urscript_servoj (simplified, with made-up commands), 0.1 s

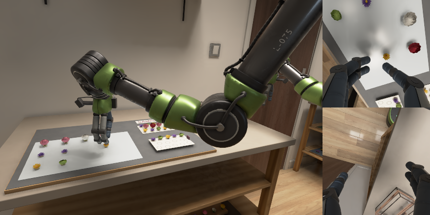R joints -5 16 106 -38 -103 -125, 559 -247 124, -1 0 -100, -42 91 0, 123, tips 0 -71 145, 12 70 146, -12 70 146. L joints 51 18 92 39 -97 114, 451 572 66, 0 -1 -100, 91 -41 0, 25, tips 0 22 146, 12 -20 146, -12 -21 147. Torso joints 627. Base. Camera -140 607 337, 90 -35 -28, -35 -94 4
right: servoj([-0.0825, 0.2780, 1.8530, -0.6653, -1.7957, -2.1887])
right: rq_move(6)
right: set_thumb([0.000, -0.071, 0.145])
right: set_index([0.012, 0.070, 0.146])
right: set_middle([-0.012, 0.070, 0.146])
left: servoj([0.8975, 0.3203, 1.6106, 0.6871, -1.6956, 1.9924])
left: rq_move(204)
left: set_thumb([0.000, 0.022, 0.146])
left: set_index([0.012, -0.020, 0.146])
left: set_middle([-0.012, -0.021, 0.147])
set_torso([0.627])
set_base([0.000, 0.000, 0.0000])

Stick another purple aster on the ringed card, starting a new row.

right: rq_move(4)
right: set_index([0.012, 0.070, 0.147])
right: set_middle([-0.012, 0.070, 0.147])
left: servoj([0.9663, 0.5010, 1.3383, 0.7165, -1.7784, 1.7414])
left: rq_move(205)
left: set_thumb([0.000, 0.021, 0.146])
left: set_index([0.012, -0.020, 0.147])
set_base([0.000, 0.000, 0.0001])
